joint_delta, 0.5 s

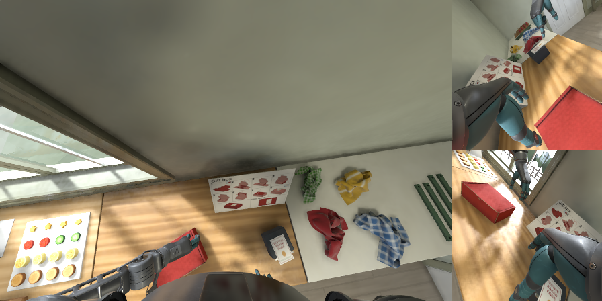R joints -49 63 -69 122 99 48 -90, -77 -168 175, 0 0 -100, 79 62 0, 70, tips 15 -12 123, 15 102 125, 6 44 75, -10 40 66. L joints -50 66 -38 132 -17 -21 11, 74 178 172, 13 5 -99, -31 95 1, 78, tips 15 0 125, 23 -93 126, 6 -93 125, -10 -40 66. Torso joints 676. Base. Head 0 69. Camera 216 0 965, 36 0 -93, 0 -100 0

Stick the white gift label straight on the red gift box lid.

R509496488399311556709483t500512501i500489500m500500499r500500500 L499500501500500500501501t500500500i500500500m500500500r500500500 B500500500 E500500
